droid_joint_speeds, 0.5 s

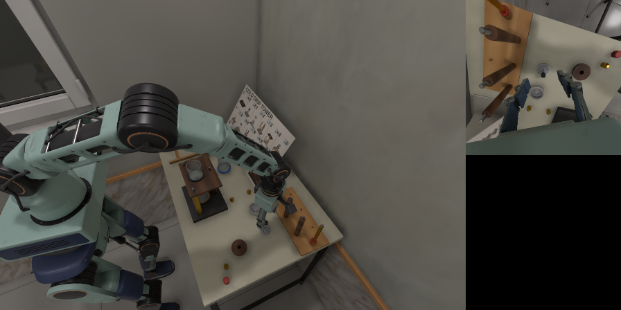R joints 19 63 19 80 -26 41 -120, 602 -72 108, 0 0 -100, -76 -64 0, 70. Torso joints 441. Base. Camera 424 -428 874, 12 66 -74, 97 -23 -4

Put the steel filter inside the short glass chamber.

[-0.02, 0.13, -0.03, -0.07, -0.02, -0.06, 0.01, 0.78, 0.000, 0.000, 0.000, 0.000]
